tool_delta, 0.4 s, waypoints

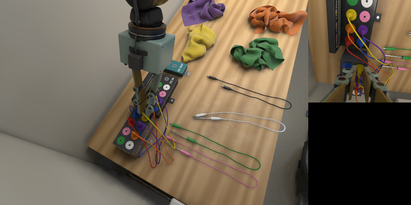R -101 488 253, -19 91 -36, 88 -1 -48, 17. Base. Camera 615, -13 87 48, 99 14 0

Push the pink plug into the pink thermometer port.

R499500443512502489500 B500500500
